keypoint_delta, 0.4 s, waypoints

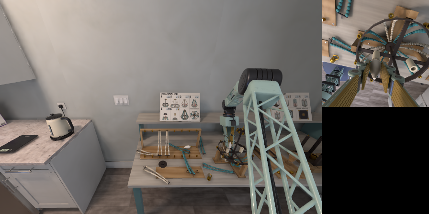R 593 681 710, 4 93 -38, 99 0 12, 30. Base. Camera 881, 0 42 91, 100 0 0

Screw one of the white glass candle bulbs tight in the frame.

R500502500490501499514499501 B500500499
